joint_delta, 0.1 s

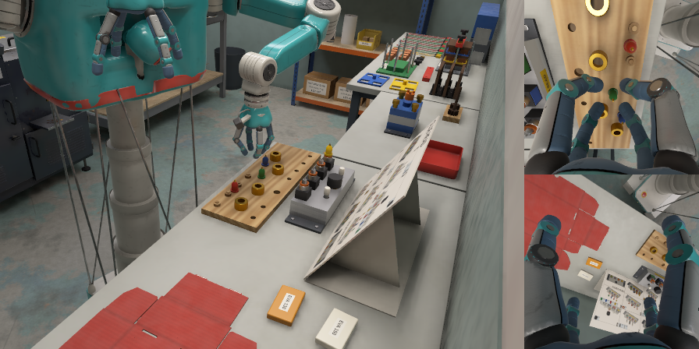R joints 96 60 -63 103 110 -103 -22, 416 -199 1242, 0 0 -100, 0 100 0, 126, tips 0 -73 123, 72 0 123, 0 72 123, -72 0 123. L joints 70 48 -87 121 -108 75 -29, 340 159 933, 0 0 -100, -48 -88 0, 30, tips 0 21 123, 22 0 123, 0 -22 123, -21 0 123. Torso joints 547. Base. Camera 1009 -571 1434, -57 65 -50, 73 68 6

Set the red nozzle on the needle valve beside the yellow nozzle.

L473429478473448498547501t500499500i500500500m500500500r500500500 B500500500
